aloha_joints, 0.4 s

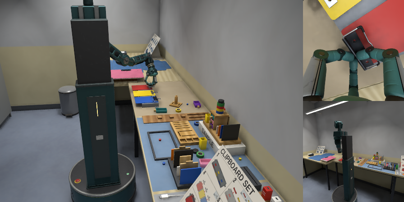R joints 58 43 49 -41 -97 -87, 293 -471 846, -1 0 -100, 90 43 -1, 4, tips 0 -8 136, 13 8 136, -7 4 136. Torso joints 691. Base. Camera -1645 -16 1569, 89 -21 -40, -22 -97 1
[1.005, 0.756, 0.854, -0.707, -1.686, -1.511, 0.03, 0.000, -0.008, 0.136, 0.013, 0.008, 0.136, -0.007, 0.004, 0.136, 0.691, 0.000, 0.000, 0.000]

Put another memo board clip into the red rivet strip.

[1.006, 0.758, 0.823, -0.705, -1.663, -1.492, 0.00, 0.000, -0.004, 0.133, 0.006, 0.004, 0.132, -0.001, 0.001, 0.132, 0.691, 0.000, 0.000, 0.000]
